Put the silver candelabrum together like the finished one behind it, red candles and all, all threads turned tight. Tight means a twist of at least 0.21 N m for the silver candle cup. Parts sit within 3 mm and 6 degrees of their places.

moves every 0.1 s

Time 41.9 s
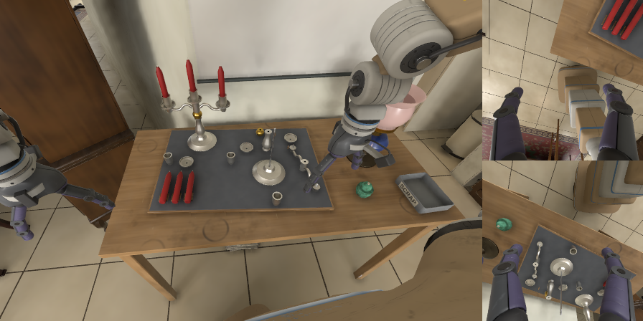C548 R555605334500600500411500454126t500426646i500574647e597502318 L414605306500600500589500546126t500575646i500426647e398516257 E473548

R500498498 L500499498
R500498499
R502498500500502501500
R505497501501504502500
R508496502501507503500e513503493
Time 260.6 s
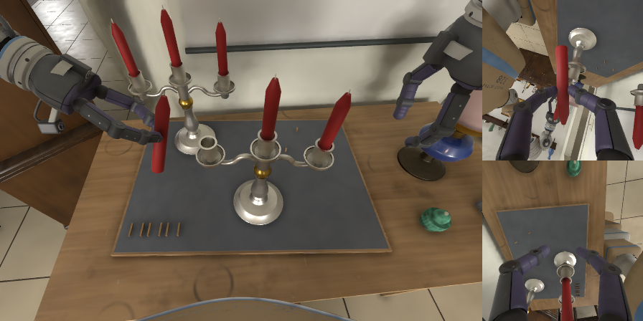C554 R565562315500600500490500400041t500471646i500529647e604483273 L470560312584554488494531595014t500516646i500485646e374518274 E499554

L536465506529509475500
L533477505521505482500
L525489503513502490500
L517496501507501494500
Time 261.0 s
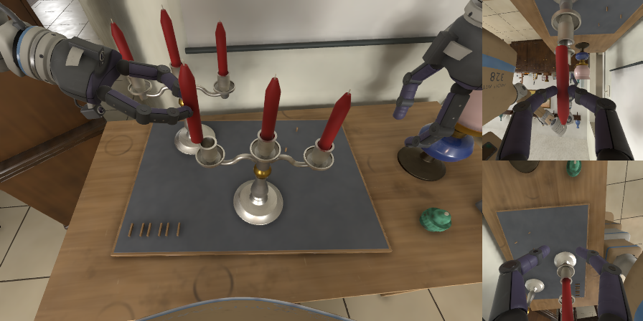C554 R565563315500600500490500400041t500471646i500529647e603483273 L482552314593537494506503600014t500516646i500485646e374522276 E499554

L511498500504500496500
L506499500
hold
hold
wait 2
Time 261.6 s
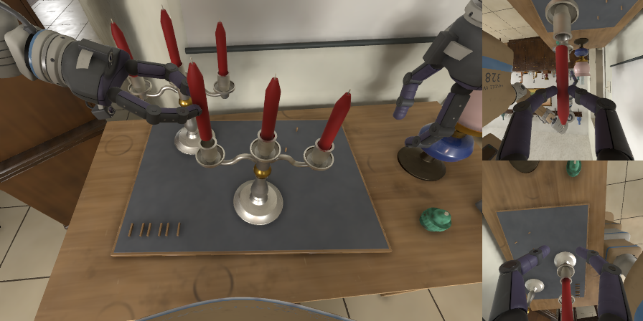C554 R565562314500600500490500400041t500471646i500529647e603483273 L484552314594534495505500600014t500516646i500485646e375523277 E499554

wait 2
L500499499
L500500499
L500505500
L501509501
L501508501499500500500
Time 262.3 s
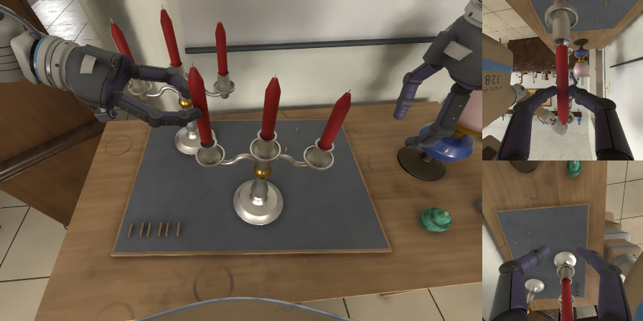C554 R565562314500600500490500400041t500471646i500529647e603483273 L484554315594534495505500600014t500516646i500485646e375524278 E499554

L500504500
L500503498
L500503498
L501505498
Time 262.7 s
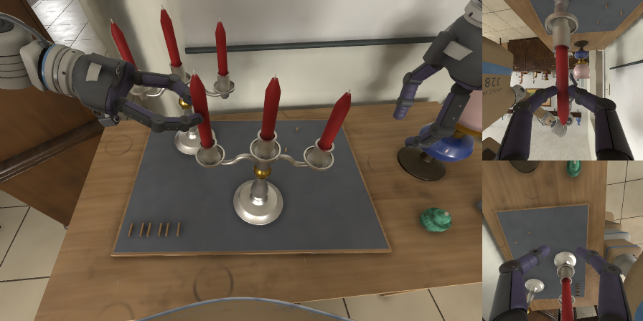C554 R565562314500600500490500400041t500471646i500529647e603483273 L484556315594534495505501600014t500516646i500485646e375526278 E499554

L501507499e503500503
L500509499
L500509499
L500508499
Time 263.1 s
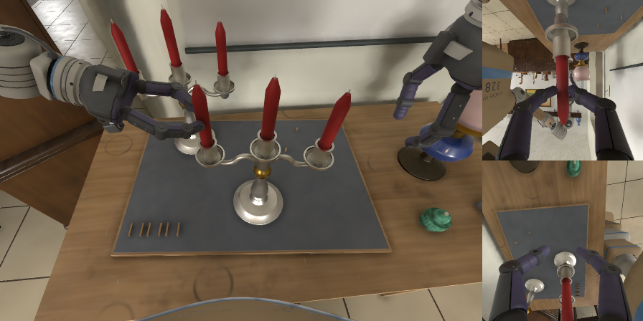C554 R565562314500600500490500400041t500471646i500529647e603483273 L484560315594534495505501600014t500516646i500485646e376526279 E499554

L501505499
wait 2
L500499498
hold
Lt500492497i500511496
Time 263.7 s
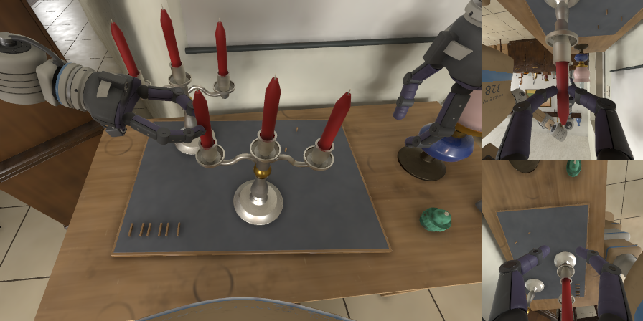C554 R565562314500600500490500400041t500471646i500529647e603483273 L484562315594534495505501600014t500516646i500485646e376527279 E499554

Lt500497499i500504499
Lt500501500i500499500
Lt500503500i500497500
Lt500505500i500495500
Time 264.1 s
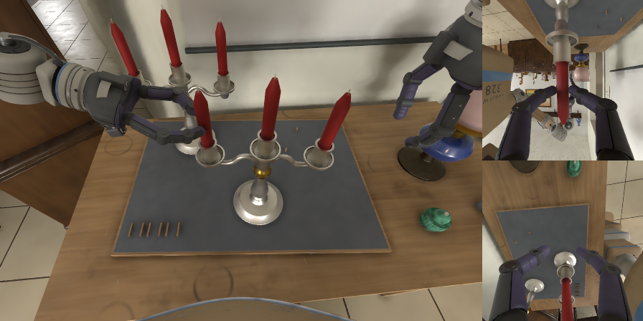C554 R565562314500600500490500400041t500471646i500529647e603483273 L484562315594534495505501600019t500518646i500483646e376527279 E499554

Lt500508500i500492500
Lt500506500
Li500496500
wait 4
L499498499
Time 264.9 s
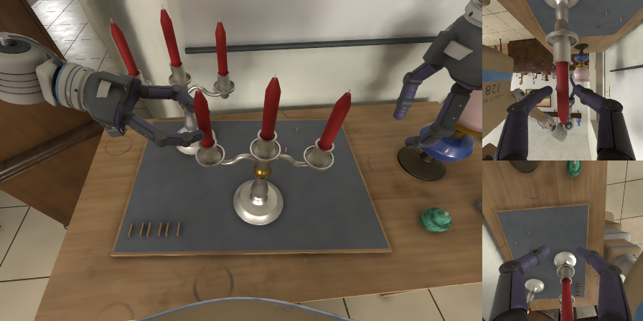C554 R565562314500600500490500400041t500471646i500529647e603483273 L484562315594534495505501600032t500525646i500476647e376527279 E499554

L491495500
L481491500
L467486499
L457481499
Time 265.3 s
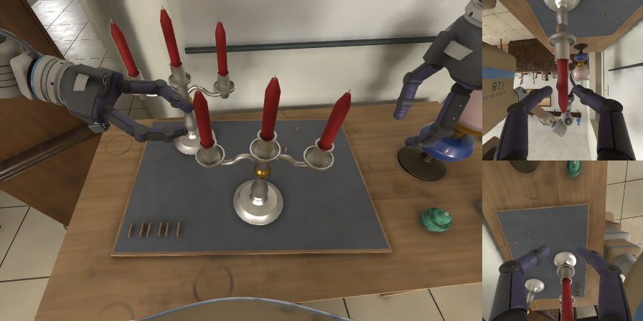C554 R565562314500600500490500400041t500471646i500529647e603483273 L476559315594534495505501600032t500525646i500476647e371527273 E499554

L455480498
L458481498
L468485498
L479489498
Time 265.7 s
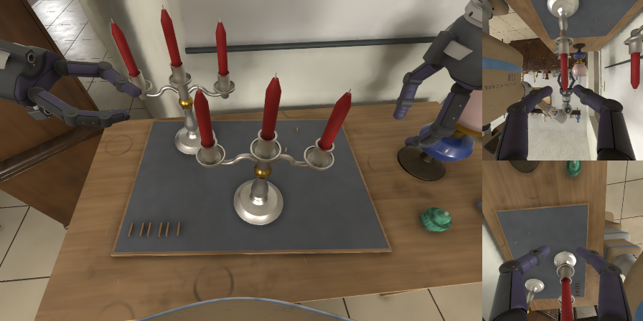C554 R566562315500600500490500400041t500471646i500529647e604483273 L459552315594534495505501600032t500525646i500476647e366527263 E499554

L487492498
L493494498
L497496498
hold
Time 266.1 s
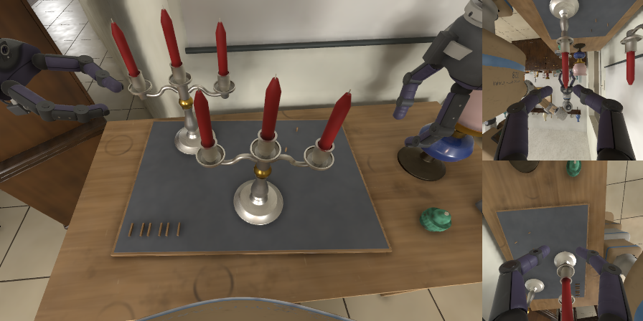C554 R565562315500600500490500400041t500471646i500529647e604483273 L454549315594534495505501600032t500525646i500476647e365526260 E499554

L501499499
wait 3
L502499499
hold
L502498499
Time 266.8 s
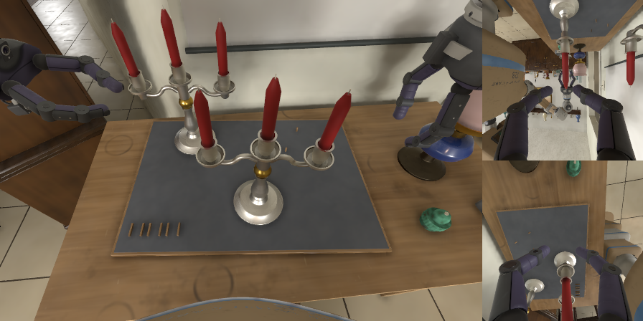C554 R565562315500600500490500400041t500471646i500529647e604483273 L455550315594534495505501600032t500525646i500476647e365526261 E499554

hold
hold
hold
hold
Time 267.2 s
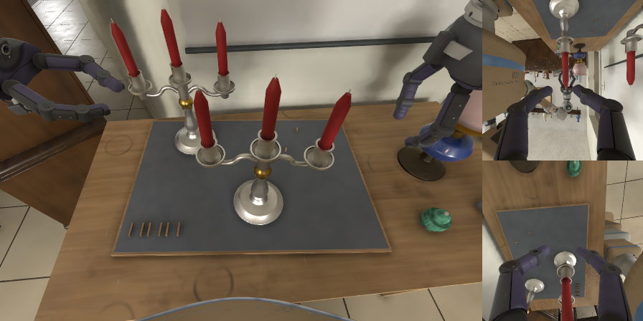C554 R565562315500600500490500400041t500471646i500529647e604483273 L455549315594534495505501600032t500525646i500476647e365526261 E499554

hold
hold
hold
hold
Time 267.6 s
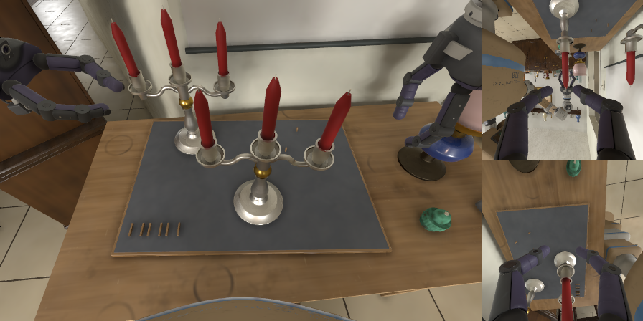C554 R565562315500600500490500400041t500471646i500529647e604483273 L455549315594534495505501600032t500525646i500476647e365526261 E499554

done
